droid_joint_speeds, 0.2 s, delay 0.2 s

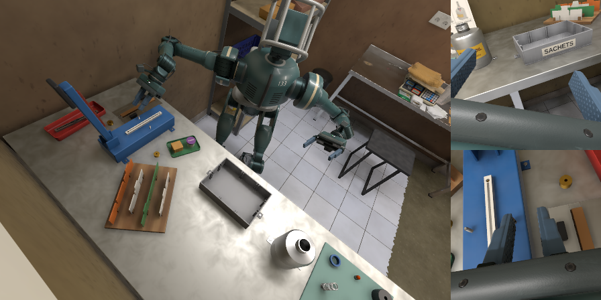R joints 113 107 -95 128 -121 74 49, 398 -510 913, 69 -34 -64, -45 -89 0, 27. L joints -36 54 48 139 -67 34 -59, 382 272 946, 75 -66 -6, -62 -66 -42, 110. Torso joints 209. Base. Camera 982 -134 1585, -59 3 -81, -21 96 19

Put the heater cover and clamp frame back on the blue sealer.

[0.02, 0.68, -0.15, 0.05, 0.06, -0.35, -0.57, 0.72, 0.00, -0.02, -0.02, -0.01, 0.01, 0.00, -0.03, 0.00, 0.006, 0.000, 0.000, 0.00]
